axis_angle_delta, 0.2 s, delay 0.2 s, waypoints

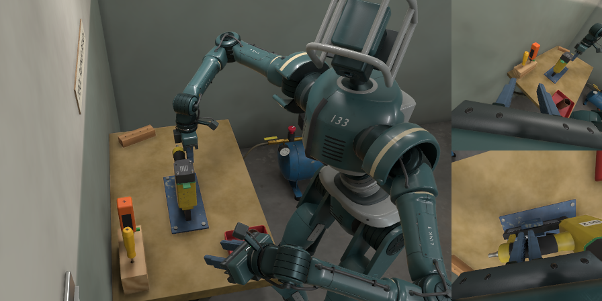R 362 -356 157, -1 0 -100, 26 97 0, 8. L 517 187 333, 34 -80 -49, -92 -40 1, 44. Base. Camera 808 826 1147, -35 -71 -61, -89 45 -1

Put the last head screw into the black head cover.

right position: 1.0 -0.2 3.6; rotation: -0.26 -0.96 -0.09 0.4; gripper: 0.0
left position: 0.0 0.0 -0.1
base: 0.0 0.1 0.0
